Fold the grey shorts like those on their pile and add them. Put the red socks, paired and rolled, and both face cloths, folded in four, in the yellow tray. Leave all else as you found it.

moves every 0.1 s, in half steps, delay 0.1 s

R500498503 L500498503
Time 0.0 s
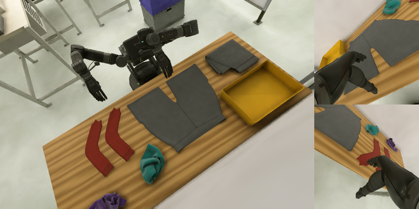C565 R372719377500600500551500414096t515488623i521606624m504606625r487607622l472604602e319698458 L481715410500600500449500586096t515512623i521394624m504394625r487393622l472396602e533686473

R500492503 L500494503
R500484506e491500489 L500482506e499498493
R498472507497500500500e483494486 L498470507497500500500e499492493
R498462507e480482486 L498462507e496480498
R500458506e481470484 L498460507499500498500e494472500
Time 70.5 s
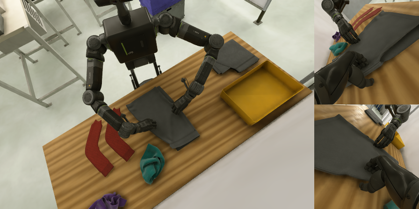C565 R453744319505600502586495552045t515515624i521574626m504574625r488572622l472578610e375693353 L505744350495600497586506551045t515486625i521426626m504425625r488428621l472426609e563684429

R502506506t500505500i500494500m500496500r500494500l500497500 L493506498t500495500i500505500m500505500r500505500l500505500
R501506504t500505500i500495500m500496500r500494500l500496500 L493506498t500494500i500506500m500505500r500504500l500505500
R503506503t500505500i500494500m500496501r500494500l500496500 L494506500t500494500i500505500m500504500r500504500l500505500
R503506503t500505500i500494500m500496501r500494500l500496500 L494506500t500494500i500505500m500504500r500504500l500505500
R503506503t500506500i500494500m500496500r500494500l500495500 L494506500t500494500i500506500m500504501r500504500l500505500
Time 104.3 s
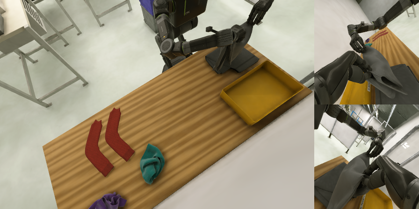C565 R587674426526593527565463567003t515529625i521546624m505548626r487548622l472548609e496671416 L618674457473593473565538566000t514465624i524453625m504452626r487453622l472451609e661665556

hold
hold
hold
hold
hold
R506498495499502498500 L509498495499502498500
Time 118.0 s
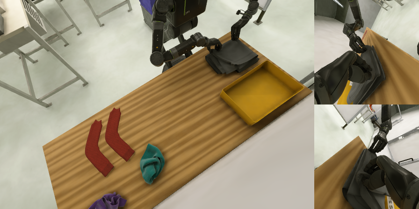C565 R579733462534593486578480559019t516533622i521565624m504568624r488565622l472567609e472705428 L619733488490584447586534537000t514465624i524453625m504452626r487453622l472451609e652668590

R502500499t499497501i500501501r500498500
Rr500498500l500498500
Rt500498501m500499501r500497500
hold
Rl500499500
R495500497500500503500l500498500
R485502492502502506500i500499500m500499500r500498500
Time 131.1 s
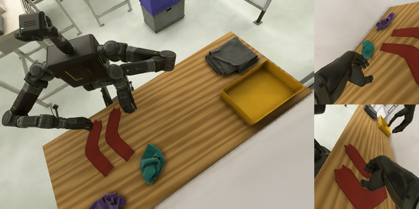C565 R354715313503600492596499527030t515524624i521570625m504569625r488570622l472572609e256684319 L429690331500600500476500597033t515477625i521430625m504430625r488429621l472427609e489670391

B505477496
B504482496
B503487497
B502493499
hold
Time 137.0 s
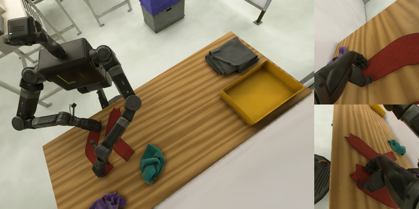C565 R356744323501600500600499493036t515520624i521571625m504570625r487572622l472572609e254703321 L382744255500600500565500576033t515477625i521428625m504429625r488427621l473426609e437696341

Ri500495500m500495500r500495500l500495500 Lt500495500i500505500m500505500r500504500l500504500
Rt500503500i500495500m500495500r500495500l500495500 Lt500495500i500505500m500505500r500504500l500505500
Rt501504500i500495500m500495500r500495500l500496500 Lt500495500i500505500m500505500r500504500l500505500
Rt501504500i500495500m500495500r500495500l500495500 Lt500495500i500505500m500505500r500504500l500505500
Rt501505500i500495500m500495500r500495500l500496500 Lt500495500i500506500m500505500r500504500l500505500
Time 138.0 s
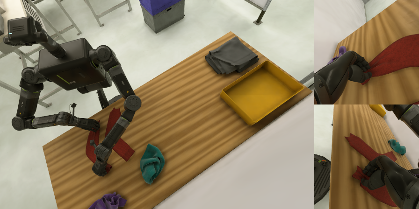C565 R356744323500600500600500493011t515529624i521556626m504555625r487555622l472557609e254703321 L382744255500600500565500576004t515464625i521444625m504445625r488440621l472442610e437696341

Rt500506500i500494500m500495500r500494500l500496500 Lm500505500r500504500l500506500
Rt501506500i500494499m500495500r500494500l500495500 Lt500494500i500506500m500505500r500504500l500506500
Rt501507500i500494499m500495500r500495500l500495500 Lt500498499i500507498m500506499r500504500l501505500
Rt501504500i500497499m500497500l501495500 Lt500495499i500505499m500502500r500505500
Rt501511497i499494498m500497499l501497500 Lt500487496i500507497m500503498r500508500
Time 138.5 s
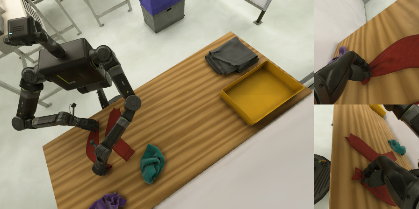C565 R356744323500600500600500493002t515533626i522550626m504549626r487548622l472550609e254703321 L382744255500600500565500576001t515465626i521448626m504449626r488447621l473451610e436696340

Rt502518494i499490496m501495497 Lt501480494i499509497m501504498
Rt502523492i498488495m501494497 Lt502476491i499512495m501505497
hold
Lm500506497
Lt501478492
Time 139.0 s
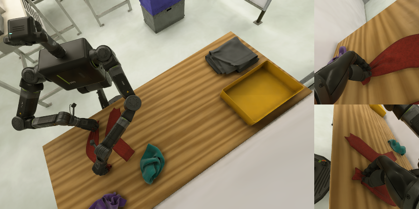C565 R356744323500600500600500493000t514535625i519551626m504549626r487547622l473549609e254703321 L382744255500600500565500576000t516463625i522448626m504449625r488453621l473451610e437696341

hold
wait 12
R500492500 L500490503
R501478502 L503476503
R503468503 L504466502
R502464506 L504462505
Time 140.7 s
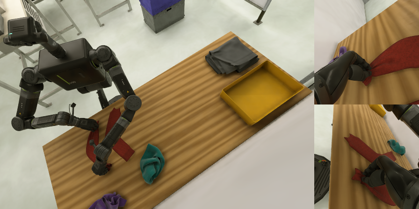C565 R356742323500600500600500493000t514535625i519551626m504549626r487547622l473549609e255702320 L382741255500600500565500576000t516462625i523447626m503450625r488453621l473451610e438695340

R504464505 L504464505
R508466506e510484484 L505466506
R513470510 L511470509
R517476514 L517476514
R521482516 L523482517i497513495e526488512
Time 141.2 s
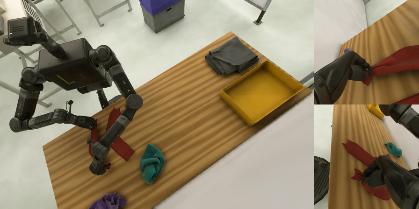C565 R359733325500600500600500493000t514535625i519551626m504549626r487547622l473549609e259699316 L385732257500600500565500576000t516461625i523447626m503450625r488453621l473451610e441692341

R524484519 L524484519
R525488520 L527486519
R525490520 L527490519
R527492519 L525492520
R526494518 L524494519
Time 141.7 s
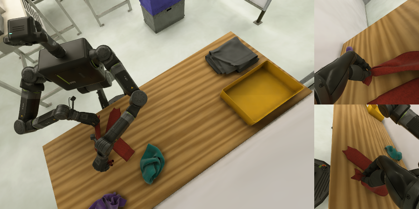C565 R365730329500600500600500493000t514535625i519551626m504549626r487547622l473549609e268700313 L391730262500600500565500576000t515461625i521446627m503450625r488453621l473451610e448690346

R515498511 L515496511
L504498505
hold
hold
hold
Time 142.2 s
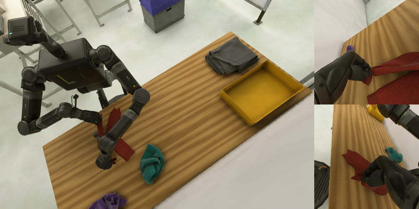C565 R368730331500600500600500493000t514535625i519551626m504549626r487547622l473549609e270701313 L394729263500600500565500576000t515461625i521446627m503450625r488453621l473451610e450690347

R500498503
hold
R500498503 L500498503
R509498508 L509498508
R519498516 L520498514
R524498519 L526498518
R525498520 L524498519
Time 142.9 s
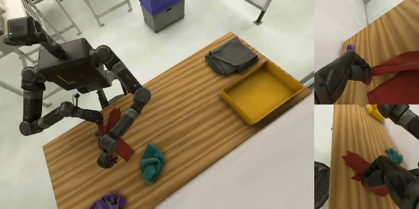C565 R371730334500600500600500493000t514535625i519551626m504549626r487547622l473549609e275702312 L397729266500600500565500576000t515461625i521446627m503450625r488453621l473451610e453691349

R524498519 L524498519
R523498517 L524498519
R523498517 L524498519
R524498519 L524498519
R524500519 L524498519
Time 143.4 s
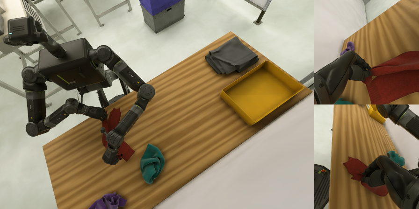C565 R378730338500600500600500493000t514535625i519551626m504549626r487547622l473549609e284704312 L404730270500600500565500576000t515461625i521446627m503450625r488453621l473451610e458691355

R523502517 L523500517
R523506517 L520504517
R520510517 L520510517
R516514515 L517516514
R514518514 L516518513
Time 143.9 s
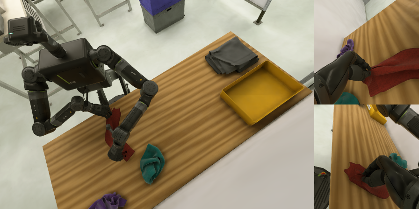C565 R385733343500600500600500493000t514535625i519551626m504549626r487547622l473549609e291707313 L411733275500600500565500576000t515461625i521446627m503450625r488453621l473451610e462692360

R515520511 L513520512
R513522512 L513520512
R512524511 L512522511
R508524509 L508524509
R505524509 L506526508
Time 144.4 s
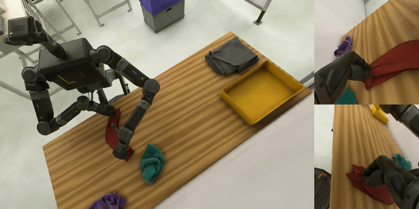C565 R388739345500600500600500493000t514535625i519551626m504549626r487547622l473549609e294711315 L414739277500600500565500576000t515461625i521446627m503450625r488453621l473451610e464694364

R505524506 L505524506
R503516503 L502516506
R500506503 L500504503
hold
hold
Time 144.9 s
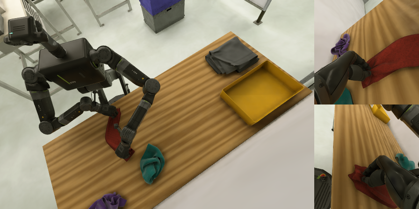C565 R389743346500600500600500493000t514535625i519551626m504549626r487547622l473549609e294713317 L415742278500600500565500576000t515461625i521446627m503450625r488453621l473451610e464696366

hold
hold
L497498500
R496496501 L496498501
L496498501
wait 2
R498502501t503519493i501489496m500496497r500502500l499502501 L498502501t501483493i499512495m501503498r499498501l499498500
R498506501t502506497i502504500m500507499r500507500l498509502 L498504501t500497497i500499499m500492500r499492501l498493501
Rt501490499i501518501m500519500r498526502l498521501 Lt500515500i500486501m500479502r499476501l498479501
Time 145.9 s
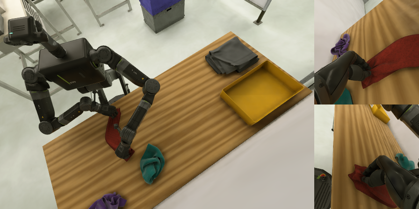C565 R389743346500600500600500493000t514535625i521550626m504550626r487548622l472550610e294713317 L415743278500600500565500576000t515461625i521446626m504450625r487452622l472450610e464696366

Rt500482500i500525500m500523501r499526500l501528499 L497500503t500522500i500478500m500477501r500472501l500472500
Rt500480501i499523499m500516500r501518500l502520499 Lt500522500i500481499m501485499r501480500l502479499
Rt500489500i500519496m500513499r502508498l502510499 Lt500512500i500483497m501490499r501492499
Ri500508498m501509499r501504499l501503499 Lt500504500i500489497r500497499l501497499
Ri500501500 Li500492498m500497500r500499499
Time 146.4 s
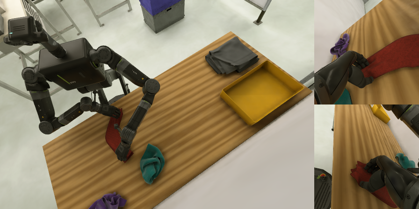C565 R389744346500600500600500493046t515517624i521580624m504577625r488576622l473578609e294713317 L415744278500600500565500576046t515483624i521420624m504424625r487424622l473422610e464696366

Ri500497501m500501500 Li500501501
Ri500496501m500498500 Li500505502
Rt500505500i500500501m499500500r500497500l500498500
Rt501510499i500499500m500499500
Rt501511499i500497500m500499500l500497500 Li500502500
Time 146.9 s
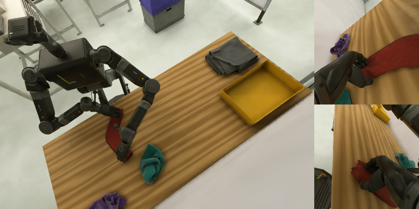C565 R389744346500600500600500493042t515521624i521578626m504578625r488575622l473577609e294713317 L415743278500600500565500576045t515483625i521422625m504424625r487424621l473421609e464696366

Rt500507499m500498500r500498500 Li500502500
Rt500502500i500498500m500498500r500497500l500497500
Rm500498500r500497500l500497500
Rt500498501r500497500
Rl500498500
R497494503 L497494500
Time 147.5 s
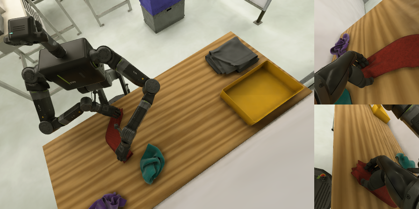C565 R389744346500600500600500493034t515526624i521575625m504575625r488570621l473573609e294713317 L415743278500600500565500576044t515483625i521424625m504424625r487424621l473421609e464696366

R497474503m500499500r500499500 L497472500
R498450501t500499500l500499500 L498446501e512474495
R498440501500504500500t500493500r500505500l500505500e522472479 L500432503500496500500
R496440501500510500500t500492500i500502500m500502500r500507500l500507500 L500432506500490500500
R496446498500518500500 L502436512500486500500i500499500
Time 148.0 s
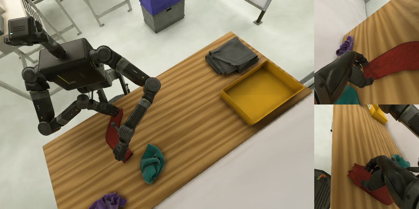C565 R389731346500600500599500488041t515519624i521575625m504575625r488575622l473578609e298708314 L415729279500600500562500579044t515483625i521424625m504423625r487424621l473421609e466690365

R495448494500526500500 L508438519500482500500
R489452491500530500500 L513444528500478500500
R488454486498530501500 L516448534500478500500
R486458483498530501500 L518454540500482500500
R485460479500530500500e511470482 L521458543500484500500
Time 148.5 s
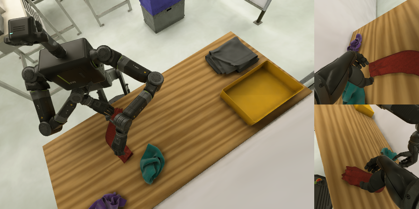C565 R387720342500600500593500464044t515518624i521576625m504576625r488577622l473579609e304705312 L420717286500600499547501588045t515483625i521423625m504423625r487424621l473421609e472684371

R481460474500530500500e504452473 L522462547502482499500
R478464471500530500500e499446472 L523464549502484499500
R477468470500530500500e494446474 L524468550500484500500
R477472470498528501500e493450477 L523474549501486502500
R485482479498518501500e494468487 L515482530
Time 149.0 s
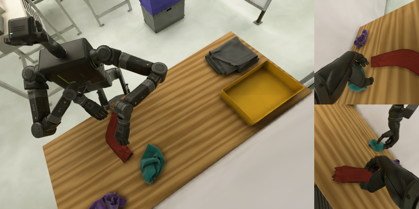C565 R381710334500600500578500438044t515518624i521576625m504576625r488577622l473579609e302691305 L427708300500600499533501595045t515483625i521423625m504423625r487424621l473421609e478679384

Re499490496 L503494510502498499500
hold
L497498500500500500500
hold
hold
R497488503e502502506 L497488503e498496501
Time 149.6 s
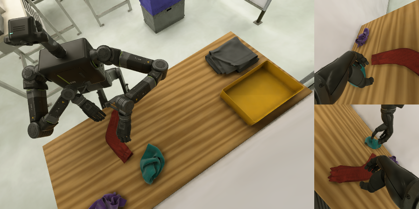C565 R381710333500600500578500437044t515518624i521576625m504576625r488577622l473579609e302690305 L427707300500600500532500595045t515483625i521423625m504423625r487424621l473421609e479678385

R497474503e502498514 L497472503e494490500
R497458503499500498500e503486519 L497456503e492480499
R497448503e504476517 L497448503e490474498
R498448501e506472516 L497448500e490472498
R498456501e502472514 L497454500e493470501
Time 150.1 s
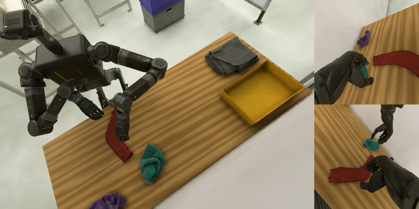C565 R381699334500600499578499437044t515518624i521576625m504576625r488577622l473579609e303686309 L427696300500600500532500595045t515483625i521423625m504423625r487424621l473421609e477673384

R498460501e499472514 L497460500e494468502
R497460500e498472513 L498462501e494468502
R497460500e500472513 L498458501e494468502
R498460501e502472512 L497458500e494470500
R498460501e503476513 L497460500e494472500
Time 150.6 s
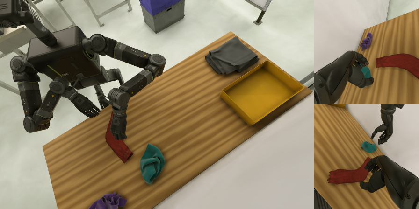C565 R381689333500600499578500437044t515518624i521576625m504576625r488577622l473579609e303678312 L427686300500600500532500595045t515483625i521423625m504423625r487424621l473421609e475664384

R497466500e500482516 L498468501e494476502
R498480501e499494517 L498480501e493484504
R498492501500500500500e502504512 Le496496501
hold
R496498501 L497498503
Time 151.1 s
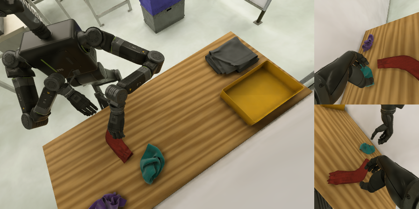C565 R381684333500600500578500437044t515518624i521576625m504576625r488577622l473579609e303677315 L427682300500600500532500595045t515483625i521423625m504423625r487424621l473421609e474661385

R497496503500500500500
hold
B499502500
B497509499
B495519498
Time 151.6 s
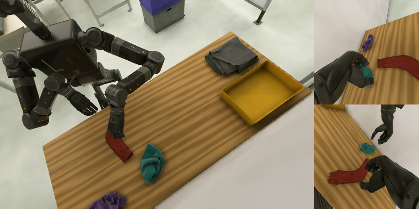C565 R381684334500600500578500437044t515518624i521576625m504576625r488577622l473579609e304676316 L428681300500600500533500595045t515483625i521423625m504423625r487424621l473421609e475661385

B492528498
B489537498
B486544497
R503498503 B485549496
B484553496
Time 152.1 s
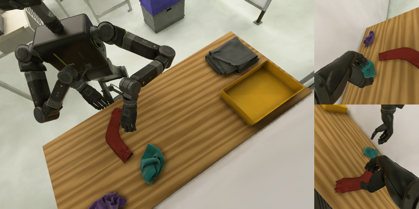C565 R400684345500600500577500436044t515518624i521576625m504576625r488577622l473579609e323676327 L446681311500600500534500594045t515483625i521423625m504423625r487424621l473421609e494661395

B484555496
B483556496
B484554496
B485550496
B486545496
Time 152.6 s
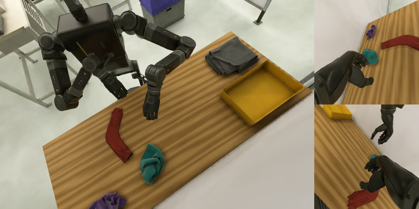C565 R430684361500600500576500435044t515518624i521576625m504576625r488577622l473579609e348676343 L475681326500600500535500594045t515483625i521423625m504423625r487424621l473421609e521661408

B488539497
B490533497
B493524498
B496514499
hold
